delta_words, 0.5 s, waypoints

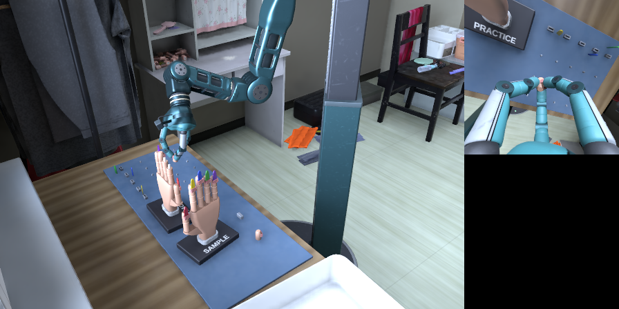R -200 667 1073, -21 97 -11, -44 1 90, 10, tips 0 -13 151, 10 6 151, -12 7 152. Base. Camera 783, -2 53 85, 100 4 0

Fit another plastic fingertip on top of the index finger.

R right 15 up 30 near 17 tipnear 1 ccw 31 tipleft 29t500520488i475486481m525485481 B500500500
